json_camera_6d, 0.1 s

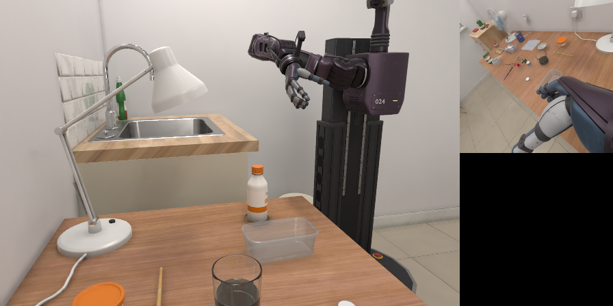R 229 -164 848, 73 57 -36, -67 55 -50, 81, tips 13 -10 103, 18 89 104, 3 90 105, -11 90 102, -24 88 86. Camera 392, -2 -97 -24
{"arm": {"position": [0.229, -0.164, 0.848], "rotation": [0.088, -0.610, -0.787, -0.673, 0.547, -0.499], "gripper": 0.081, "thumb": [0.013, -0.010, 0.103], "index": [0.018, 0.089, 0.104], "middle": [0.003, 0.090, 0.105], "ring": [-0.011, 0.090, 0.102], "little": [-0.024, 0.088, 0.086]}}

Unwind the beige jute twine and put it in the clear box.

{"arm": {"position": [0.229, -0.165, 0.849], "rotation": [0.088, -0.610, -0.787, -0.673, 0.547, -0.499], "gripper": 0.081, "thumb": [0.013, -0.010, 0.103], "index": [0.018, 0.089, 0.104], "middle": [0.003, 0.089, 0.105], "ring": [-0.011, 0.090, 0.102], "little": [-0.024, 0.088, 0.086]}}
